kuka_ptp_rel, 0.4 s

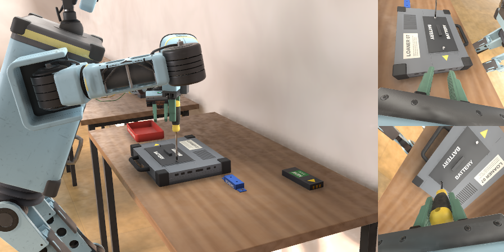R joints 122 19 -91 110 -80 88 -64, 392 -23 202, -5 1 -100, 43 90 -1, 33. L joints 40 65 -21 110 -65 80 -74, 383 277 119, -13 -75 -64, -99 17 0, 30. Torso joints 433. Base. Camera 173 -1448 584, 18 94 -28, 98 -20 -5

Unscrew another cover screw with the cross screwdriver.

R: PTP_REL {A1 -1.85, A2 -0.67, A3 1.91, A4 -0.43, A5 -1.46, A6 3.08, A7 -50.22}
R: GRIP(0.2)
L: PTP_REL {A1 -0.04, A2 -0.02, A3 -0.02, A4 -0.06, A5 -0.01, A6 0.00, A7 -0.06}
